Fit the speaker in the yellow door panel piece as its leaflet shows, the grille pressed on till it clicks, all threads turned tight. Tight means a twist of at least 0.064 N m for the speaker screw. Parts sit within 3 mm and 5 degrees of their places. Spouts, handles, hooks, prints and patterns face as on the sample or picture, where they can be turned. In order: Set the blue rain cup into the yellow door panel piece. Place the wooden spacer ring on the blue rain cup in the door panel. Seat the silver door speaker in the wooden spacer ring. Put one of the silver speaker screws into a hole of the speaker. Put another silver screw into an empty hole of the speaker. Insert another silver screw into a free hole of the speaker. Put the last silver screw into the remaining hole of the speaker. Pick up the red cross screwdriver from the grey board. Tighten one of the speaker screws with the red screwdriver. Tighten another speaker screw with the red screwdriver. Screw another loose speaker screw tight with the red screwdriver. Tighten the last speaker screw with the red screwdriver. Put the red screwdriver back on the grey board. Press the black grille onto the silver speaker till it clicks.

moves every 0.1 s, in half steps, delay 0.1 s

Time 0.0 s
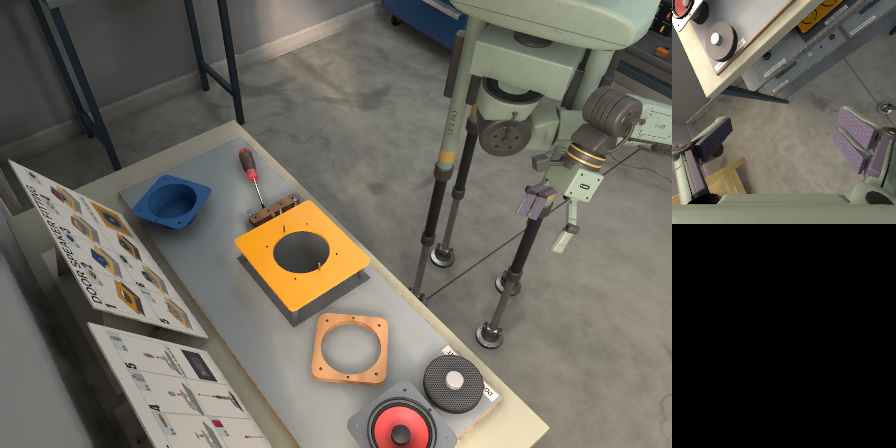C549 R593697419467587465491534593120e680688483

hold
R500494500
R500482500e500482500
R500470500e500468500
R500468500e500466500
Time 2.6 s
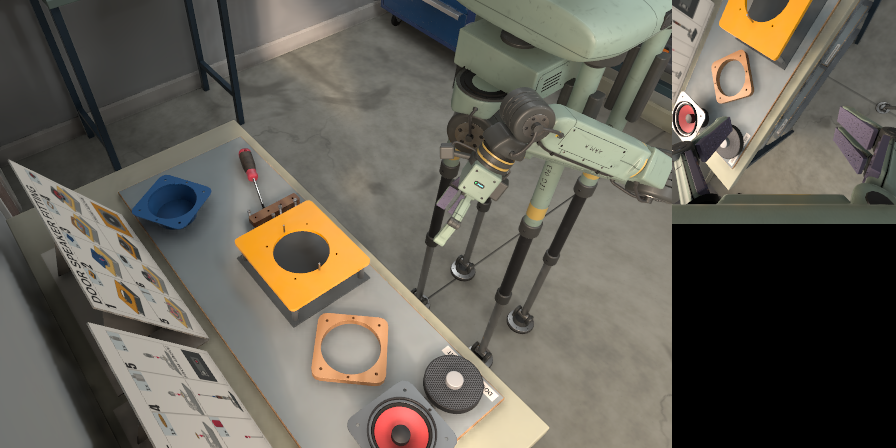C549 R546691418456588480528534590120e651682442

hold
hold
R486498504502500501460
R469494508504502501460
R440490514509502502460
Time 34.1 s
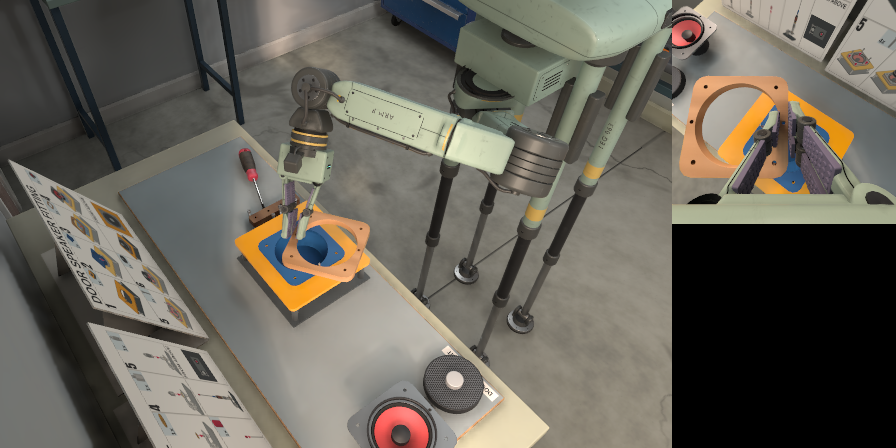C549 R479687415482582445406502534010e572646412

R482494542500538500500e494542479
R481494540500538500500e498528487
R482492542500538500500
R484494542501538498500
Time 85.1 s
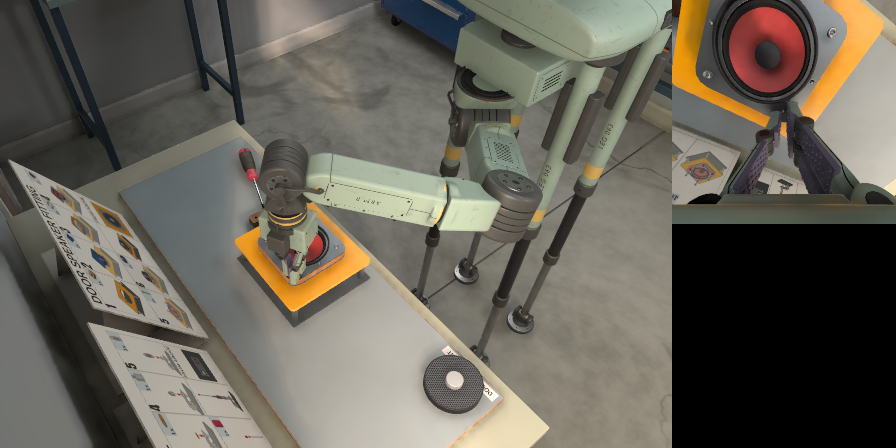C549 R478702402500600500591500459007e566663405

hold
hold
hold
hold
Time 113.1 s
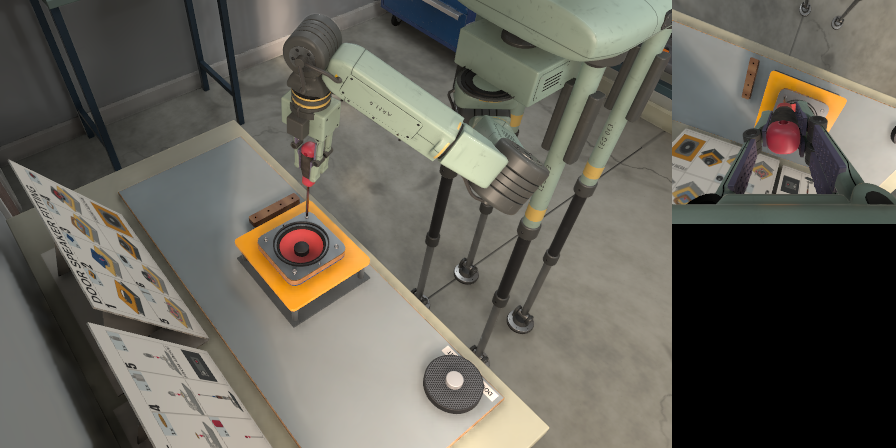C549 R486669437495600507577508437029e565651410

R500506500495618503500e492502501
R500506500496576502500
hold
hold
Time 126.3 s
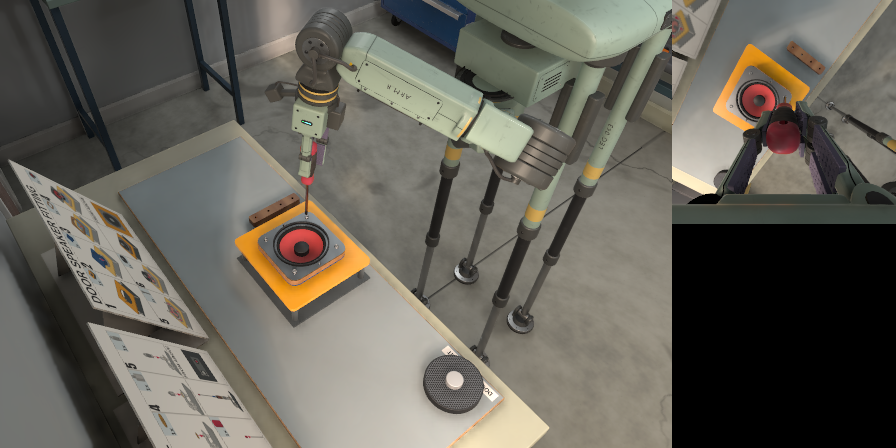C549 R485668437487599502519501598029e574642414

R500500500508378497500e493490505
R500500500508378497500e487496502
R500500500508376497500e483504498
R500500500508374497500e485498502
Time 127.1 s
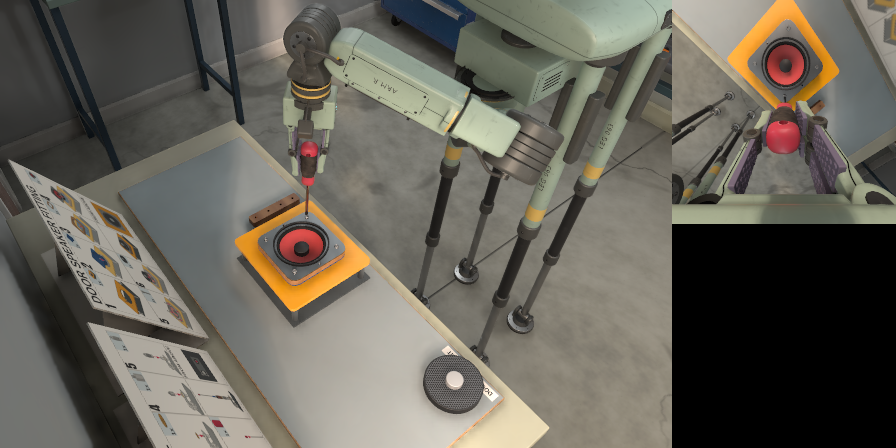C549 R485668437495600497400495499029e569641415

hold
R500500500500494500500
hold
hold
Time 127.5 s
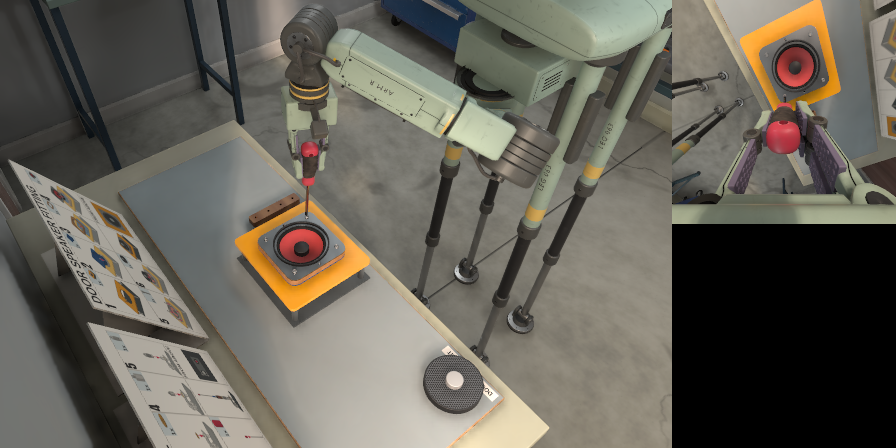C549 R485668437496600497403496475029e568642414

R502504501
R502510501500508500500
R500510500497550500500
R500504500495594503500
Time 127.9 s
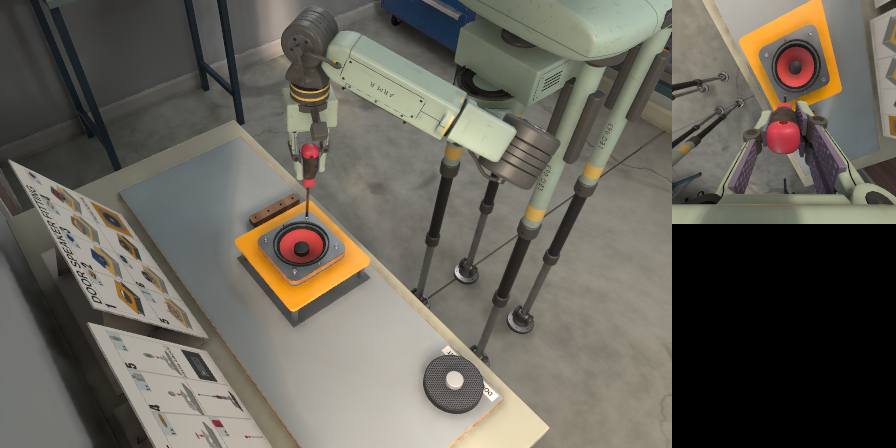C549 R486669437496600497402495480029e568642414

R500504500493618502500
R500504500493622502500e493536483
R500504500492626503500e509516492
R500504500492622503500e512508495
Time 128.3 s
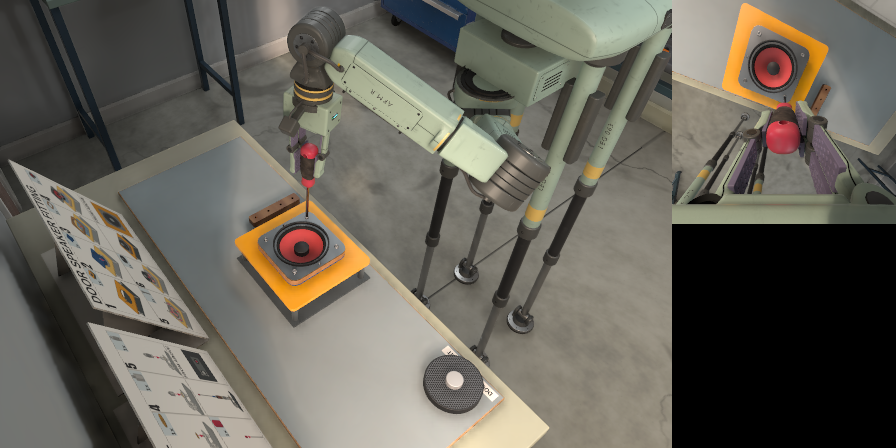C549 R486669437491600496419495559029e565650410

R500504500493624502500e510510495
R498504499493626502500e511506496
R500504500493624502500e504516493
R500504500492624503500e501514493
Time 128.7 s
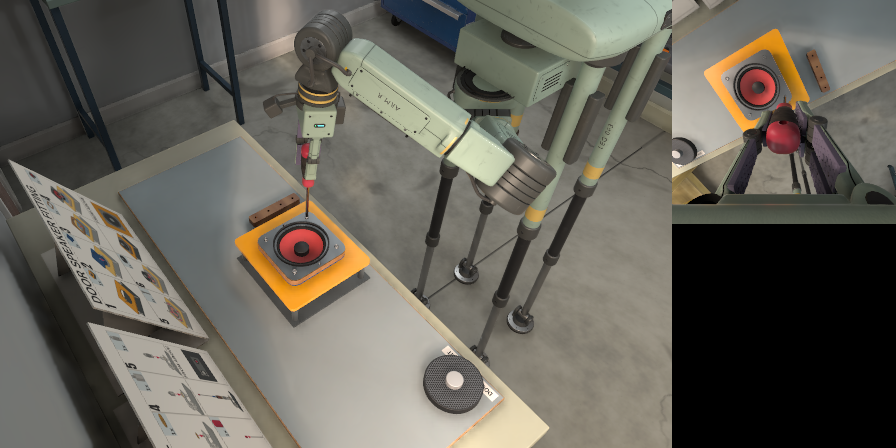C549 R486670437488599500493499600029e568651409

R500504500492626503500e503508497
R498504499493626502500e500506497
R498504499492624503500e497502500
R499504502492624503500e499496502
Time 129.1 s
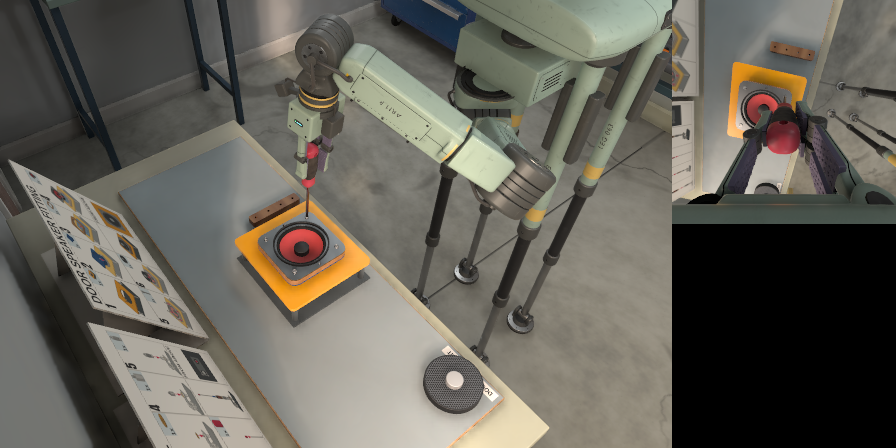C549 R486670437488599505572505569029e568653408

R500504500492626503500e497494503
R497504500492624503500e492498501
R497504500492624503500e486502501
R499504502492624503500e490498502
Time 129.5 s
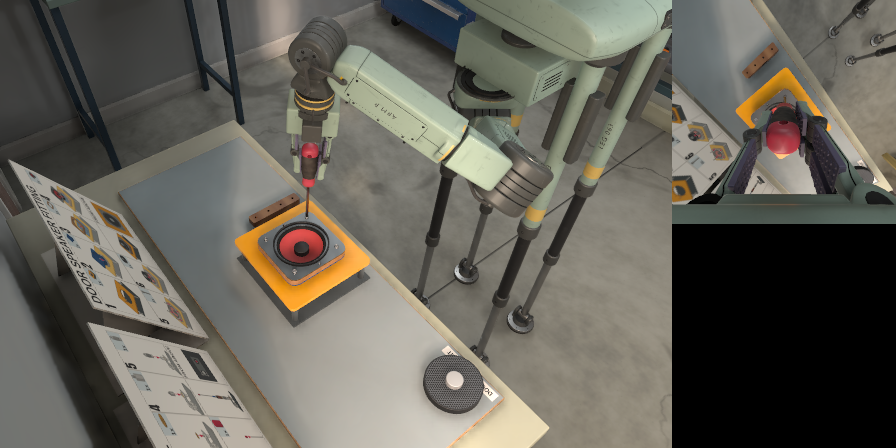C549 R486670437492599508599509487029e567652409

R500504500492626503500e492496503
R500504500492622503500e490498502
R498504499492626503500e492494503
R497504500493618502500e484504500
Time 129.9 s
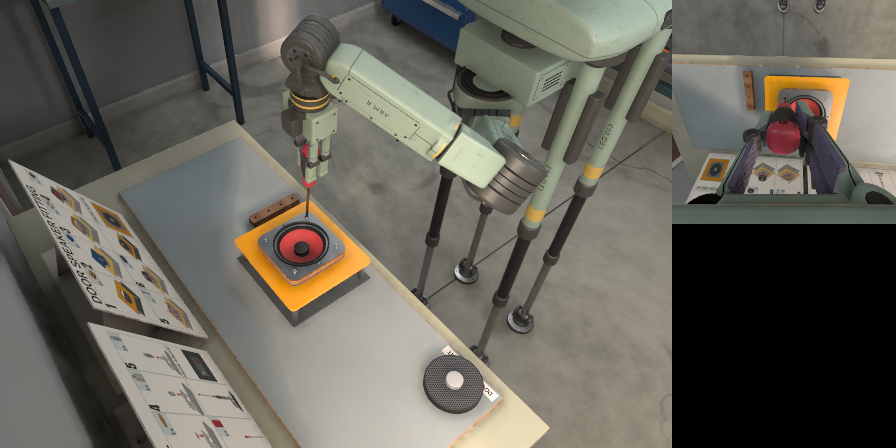C549 R486670437497600506553507415029e564651410

R499504502496574502500
R499504502499530502500
hold
hold
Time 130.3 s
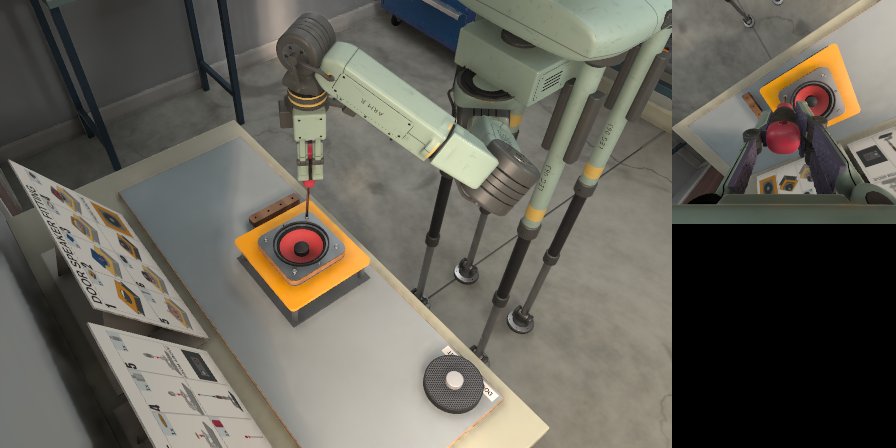C549 R486670437498600504511504401029e562652410

R500494500504460498500
R500486500507418498500
R500486500507390498500e540450521
R500492500507382498500e546448524
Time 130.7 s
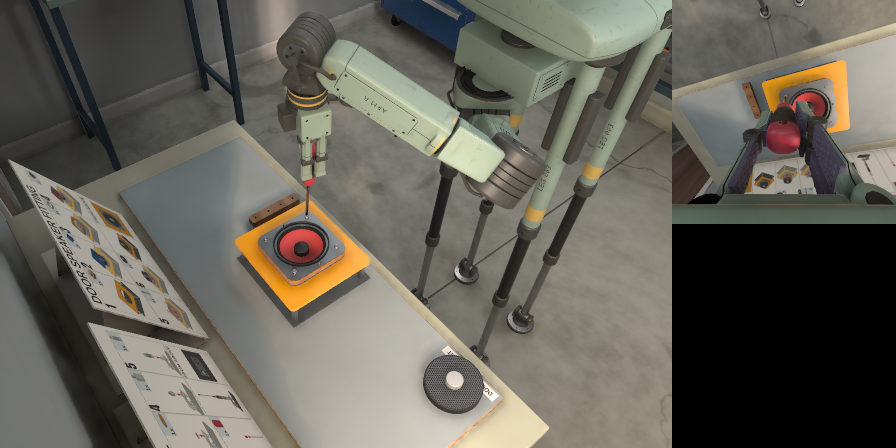C549 R485668437497600507546507412029e564649411

R500498500508376497500e540462519
R501500498510376498500e526486507
R501500498510374498500e520498501
R500500500508374497500e514502499
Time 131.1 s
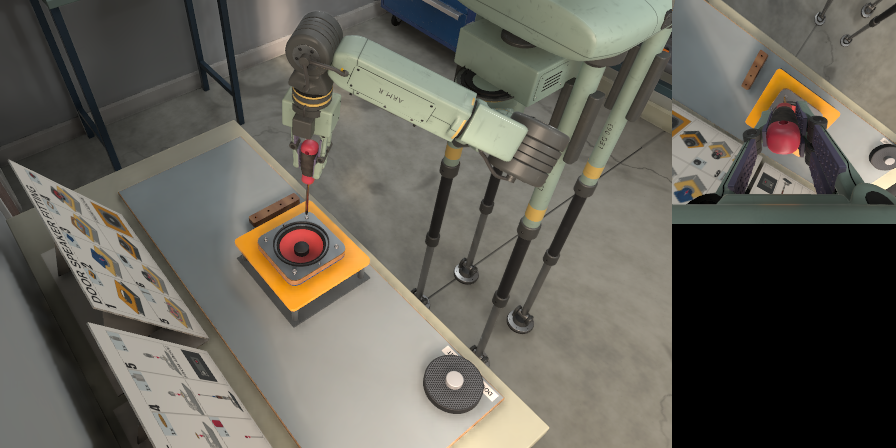C549 R486668437492599508597509479029e571641414

R499500502508374497500e508504497
R500500500508374497500e505506497
R503500500508378497500e504504498
R502500501508376497500e503502500
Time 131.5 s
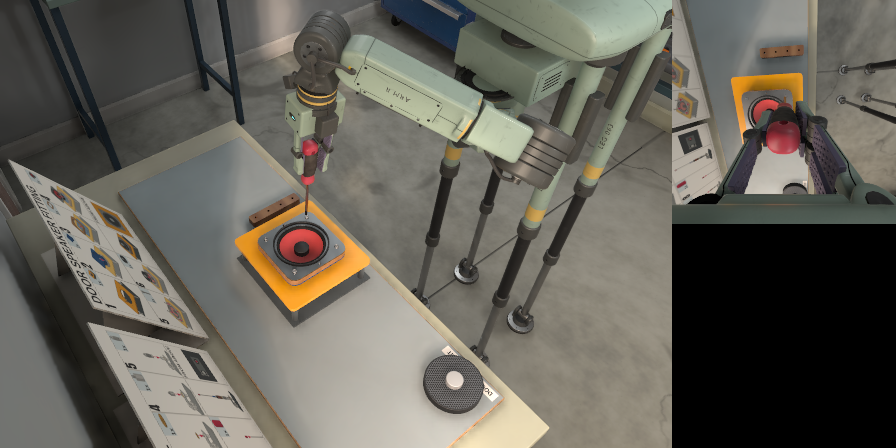C549 R486668437488599505576506564029e574642414

R500500500508376497500e503494503
R500500500508376497500e497494503
R500500500508374497500e493498502
R499500502508374497500e490502499
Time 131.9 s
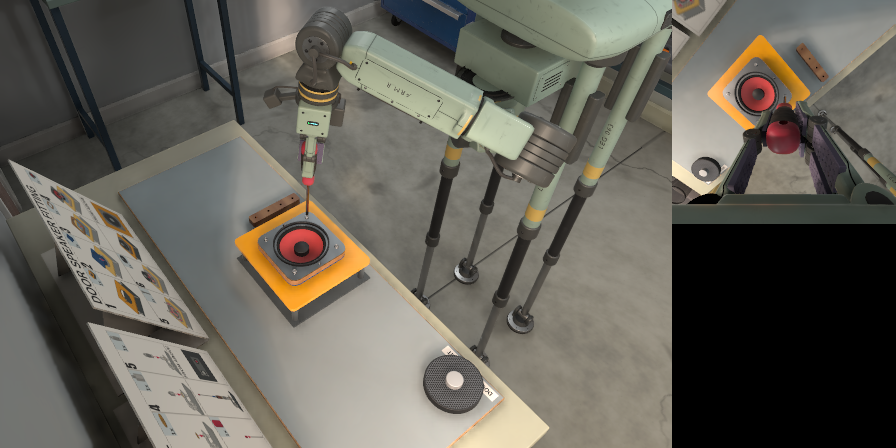C549 R486668437488599500498500600029e574641414

R500500500508374497500e487500499
R500500500508376497500e489492504
R500500500508376497500e489494504
R500500500508374497500e486500501
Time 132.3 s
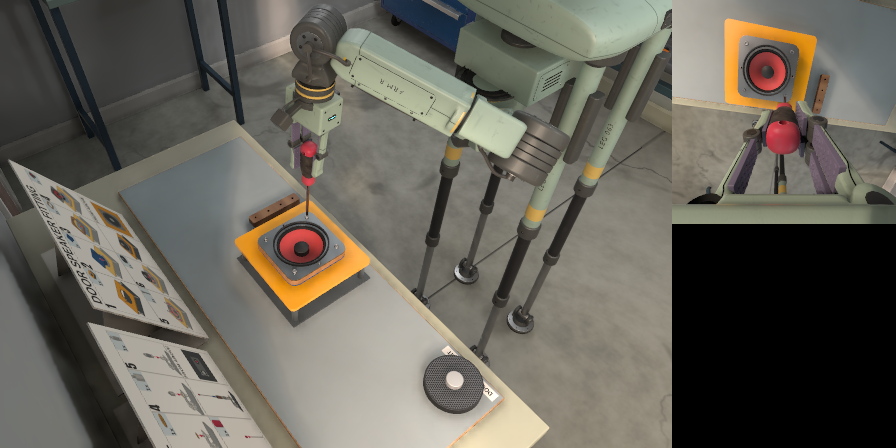C549 R486668437492600497421495561029e572641414

R500500500508374497500e486502501
R498500499507382498500e490496505
R500500500504426498500
R500500500503472500500
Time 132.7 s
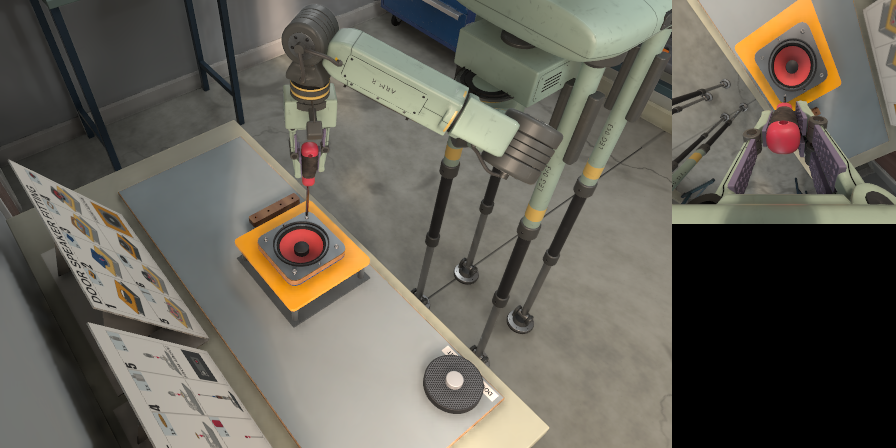C549 R485668437496600497402496481029e569641415

hold
hold
R500506500
R500512500497508500500
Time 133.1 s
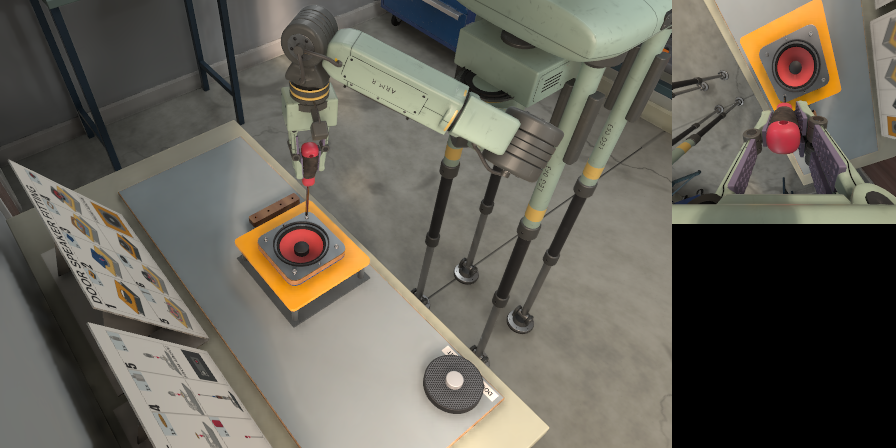C549 R485669437496600498403496476029e569640415

R500510500496548502500
R500504500493592502500e484546473
R500504500493616502500
R500504500493622502500e489542480
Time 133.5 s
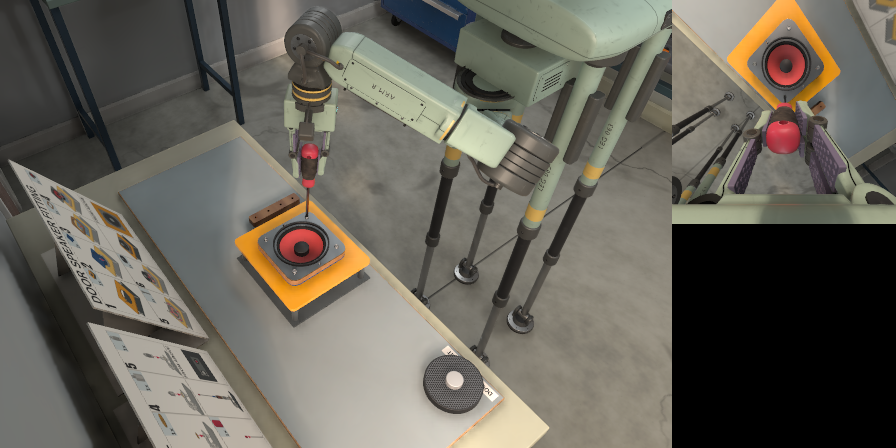C549 R486670437494600496402495519029e568644413

R500504500492624503500e499530486
R500504500492626503500e507516492
R500504500490626502500e508510494
R500504500490626502500e505512494
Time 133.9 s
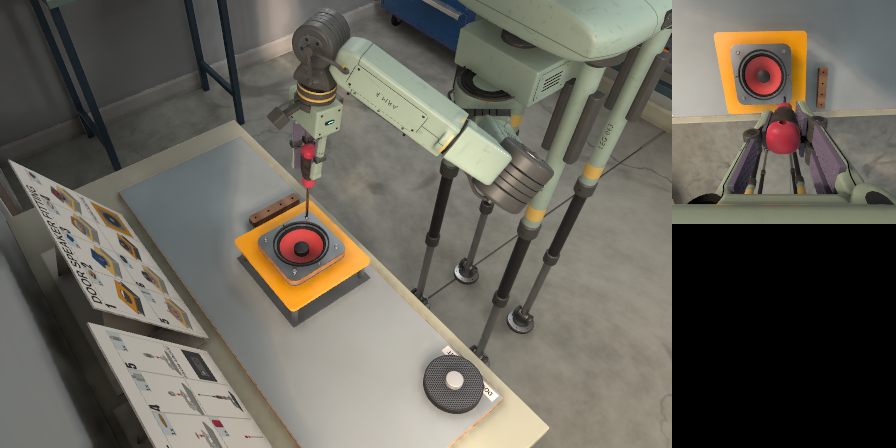C549 R486670437489599498451497587029e567651409

R500504500493626502500e507508495
R498504499493622502500e507504498
R500504500492622503500e503506497
R500504500490618502500e498504499
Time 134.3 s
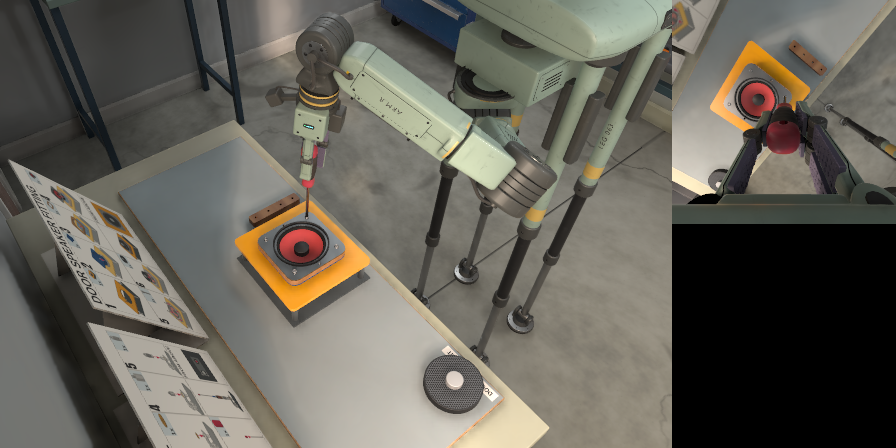C549 R486670437487599502537502593029e568652409

R500500500500500500500e500500500
hold
hold
hold
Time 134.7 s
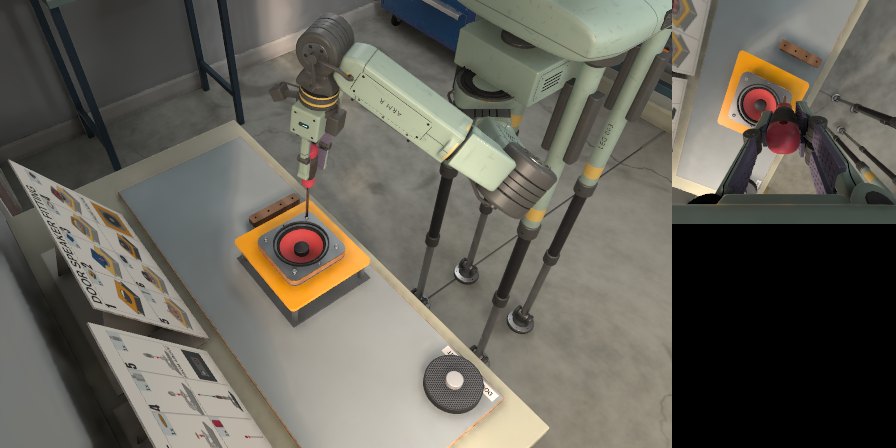C549 R486670437487599503547503588029e568653409

hold
R500500500500502500500
R498502499500512500500
R497504500498524499500
R497504500497540500500e502496501
R500506500497548500500e506494502
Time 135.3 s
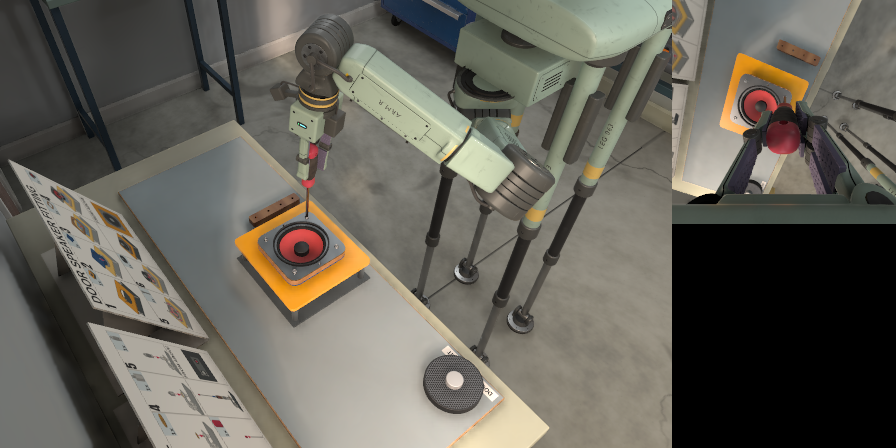C549 R485670437488599504554504584029e567654408

R500506500499534502500
R500506500500516500500
hold
hold
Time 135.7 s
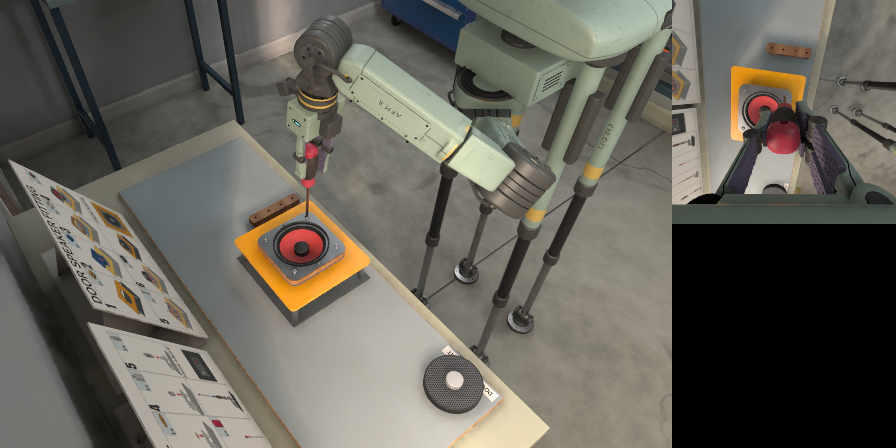C549 R486670437488599505571505570029e568653409

R500498500500490500500
R500492500501478498500
R500486500501482498500
R500484500500492500500
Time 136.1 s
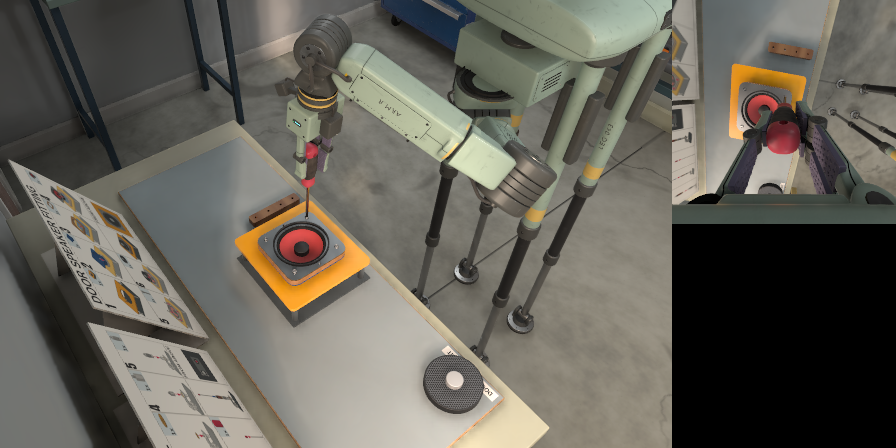C549 R485669437488599505566504575029e568651409

R501488498500488500500
R505494494500474500500
R511498488503448500500
R516500482504426498500
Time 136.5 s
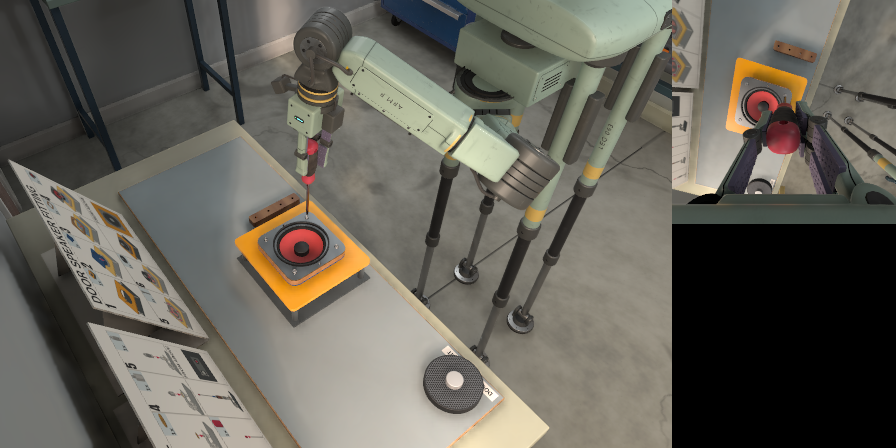C549 R486667436488599503556504582029e569649410

R518498479506408500500
R520498477506400500500e537472516
R521498476507398498500e528482511
R520500475507396498500e519492506
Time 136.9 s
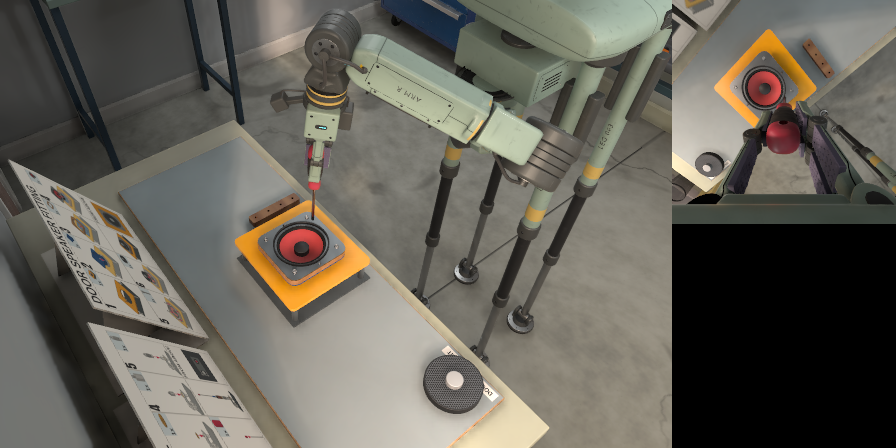C549 R489667432488599499499500600029e578643413

R520500475505396497500e518492507
R521498476505396497500e511500502
R521498476507396498500e516492506
R520498475506396500500e513496503
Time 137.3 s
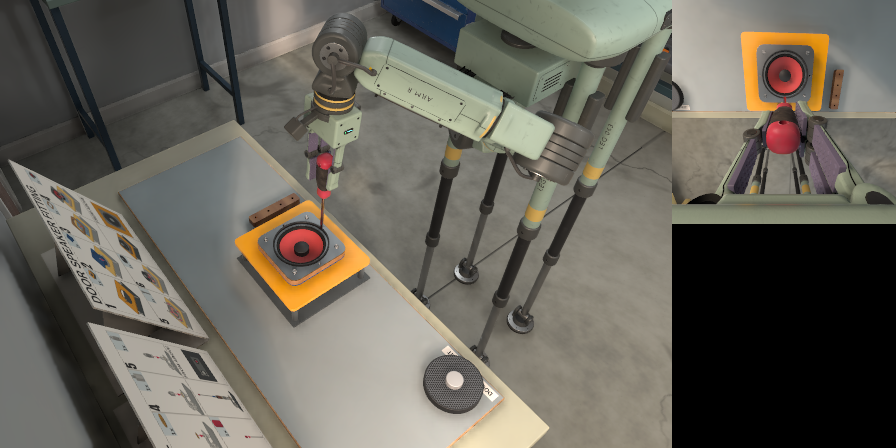C549 R493667427491600496432497573029e581641415

R520498475506398500500e515490508
R518498476506398500500e509498502
R520498477507404498500e510492506
R517500480507414498500e510496504
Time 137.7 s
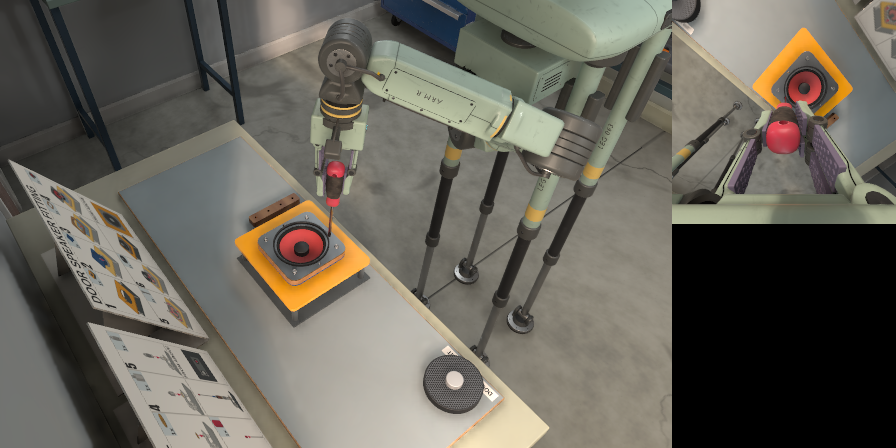C549 R497666422494600495400495506029e584640416

R512500484504436498500e504504498
R506500490501458498500e501508496
R504500495500480500500
hold
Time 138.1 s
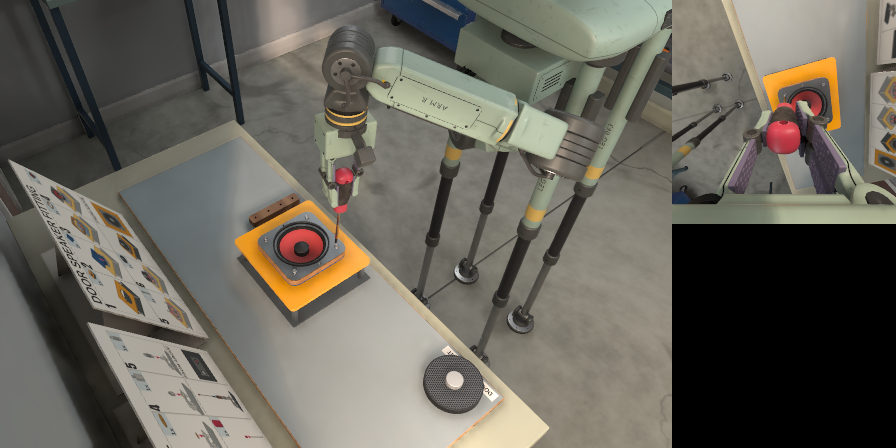C549 R500667418497600497409496460029e585640415

hold
hold
R499504502
R499510502
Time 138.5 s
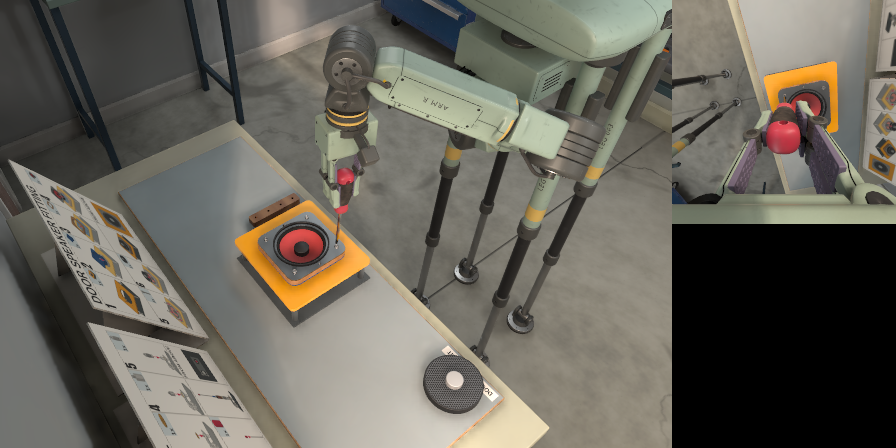C549 R500667418497600496410496457029e586640416

R500512500
R500512500500508500500
R500506500497546500500
R500506500494590500500
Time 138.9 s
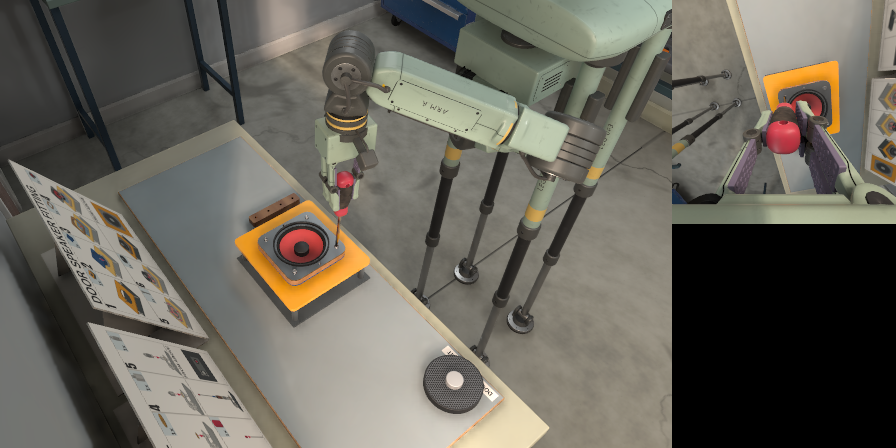C549 R500669418497600496409496459029e586641415

R498506499494616500500
R500506500493622502500e497540479
R500506500493624502500e506522490
R500506500493624502500e511516494
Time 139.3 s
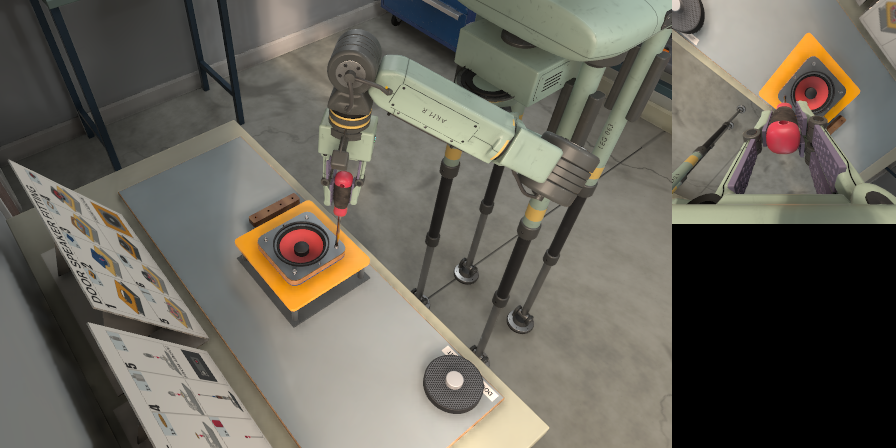C549 R500669418493600494405495530029e584649411

R498504499492626501500e513508498
R498504499492622501500e511506499
R498504499492624501500e507512495
R500504500492624501500e504510495
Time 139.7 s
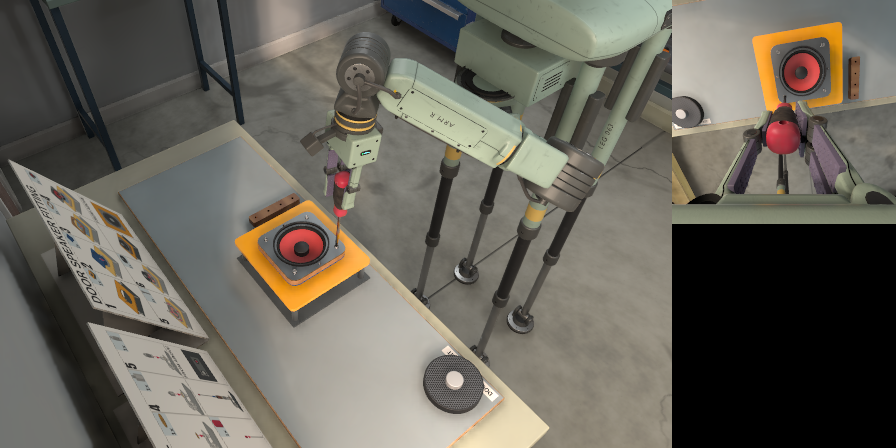C549 R500669418489599497463499593029e586651410

R498504499492626501500e504504498
R498504499493622502500e501506498
R498504499492622501500e495508496
R499504502492622501500e496502499
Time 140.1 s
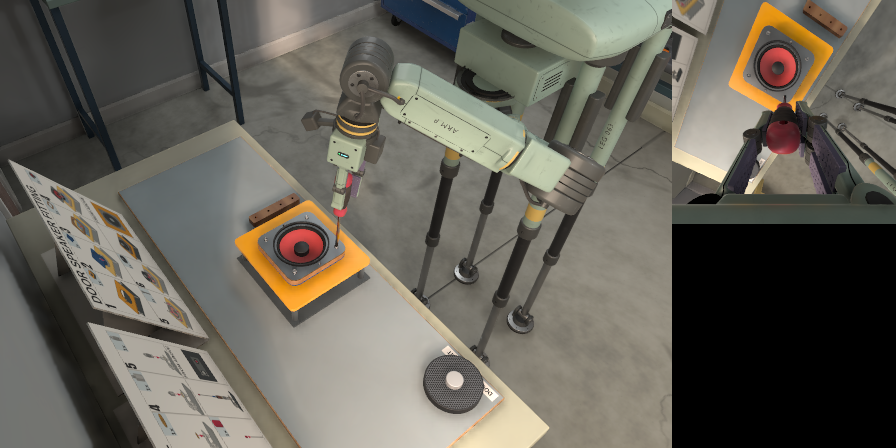C549 R500669418488599502548504588029e587652409

R500504500492624501500e496500499
R500504500493626502500e490504496
R498504499493624502500e489500498
R497504500492624501500e489494501
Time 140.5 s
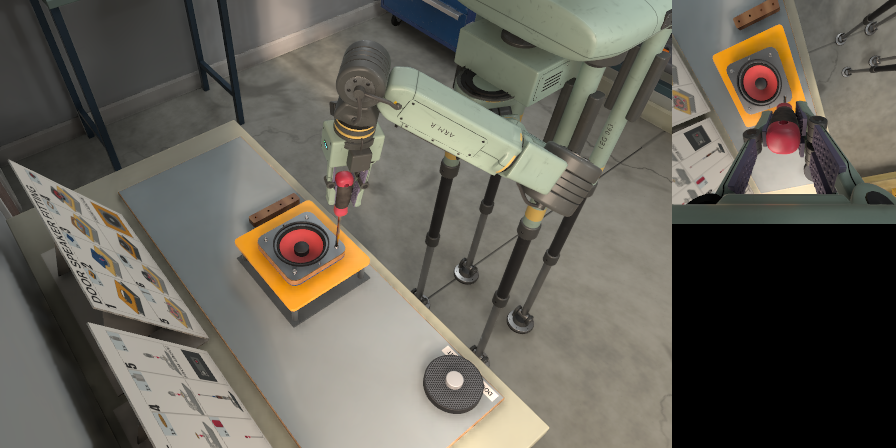C549 R501669418490599506598508519029e585652409

R499504502490622502500e492490503
R499504502490624502500e490496502
R498504499493626502500e489498501
R498504499493616502500e487504497
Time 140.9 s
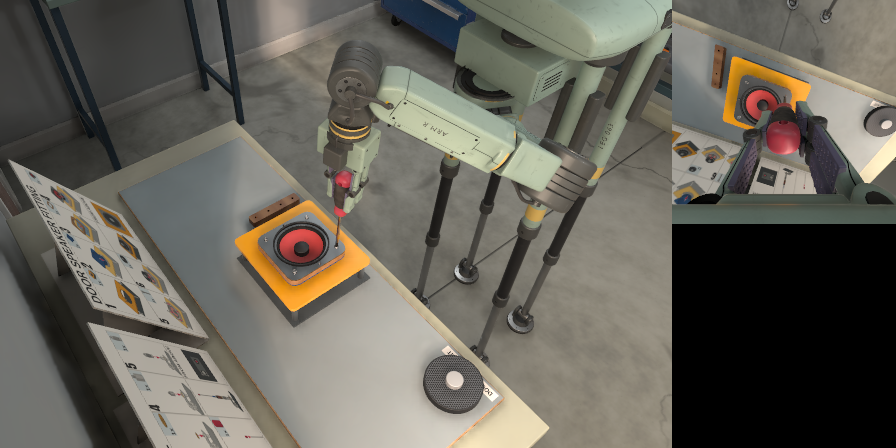C549 R501669418495600505576507436029e583651409

R497504500496572502500
R499504502497530500500
R497504500500506500500
hold
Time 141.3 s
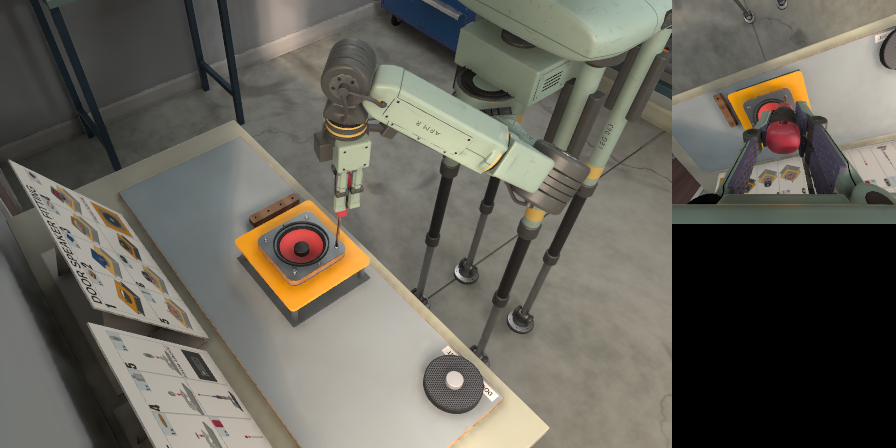C549 R500669418498600504532504405029e581651409

hold
R500494500504460501500
R500486500506416500500
R500486500508390499500e533450529
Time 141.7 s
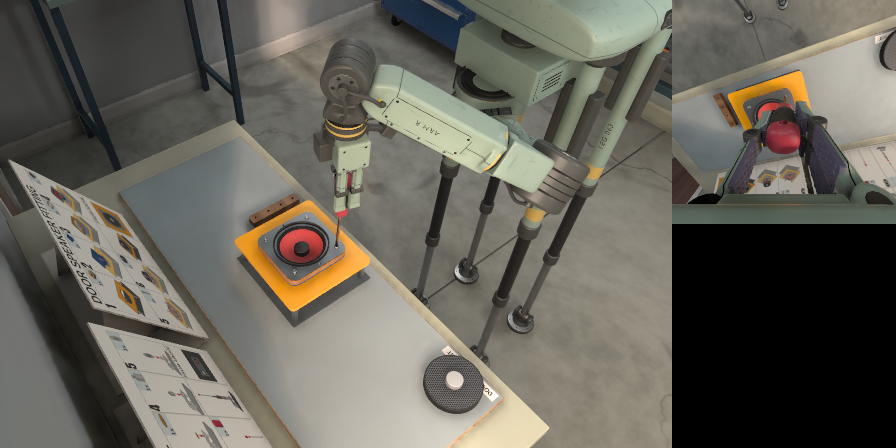C549 R500669418498600504540505409029e581650409

R500494500508382499500e539448534
R500498500508376499500e531468525
R500500500508376499500e522486514
R500500500508376499500e517498504
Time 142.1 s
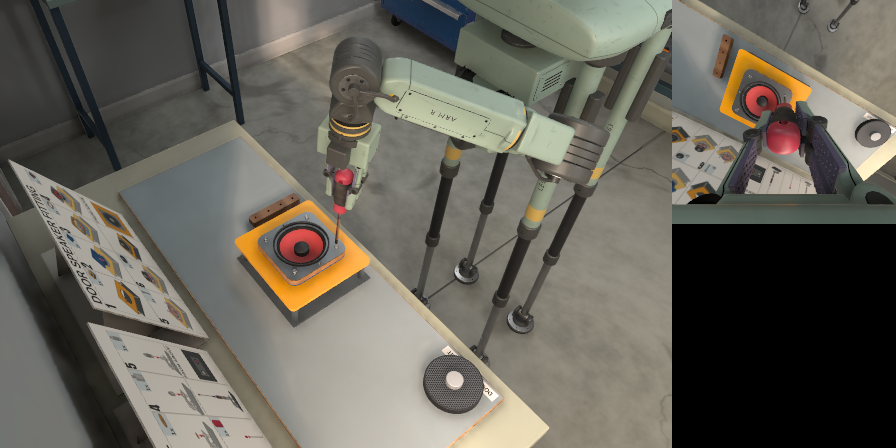C549 R500667418493600507594509468029e588641415

R503500500508376499500e513502501
R502500501510376498500e508506497
R500500500510378498500e507502501
R498500499510376498500e504498501
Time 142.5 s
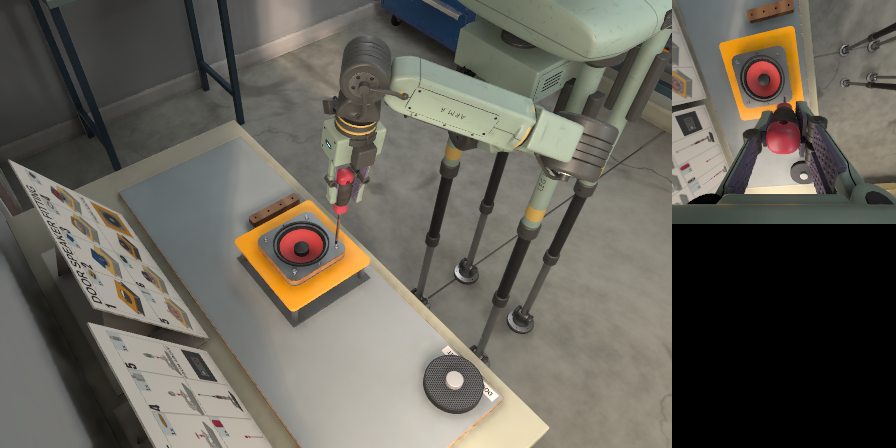C549 R500667418488599504583507555029e591642416

R500500500507376498500e503498503
R500500500507376498500e499498502
R500500500508374499500e497500500
R500498500508374499500e491500498
